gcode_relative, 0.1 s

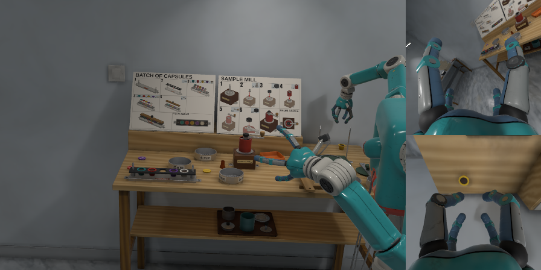R 230 -809 174, 7 -20 -98, 86 -48 16, 48, tips 0 -31 123, 30 0 123, 0 31 123, -31 0 123. L 415 376 385, 72 -69 -7, -69 -72 2, 126, tips 0 73 123, 73 0 123, 0 -73 123, -73 0 123. Base. Camera 304 1602 844, 25 -91 -32, -96 -27 4

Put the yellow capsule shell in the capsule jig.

T1 G91 G1 X-3.1 Y-6.5 Z-21.7 A-0.4 B-0.1 C0.3 S47.6
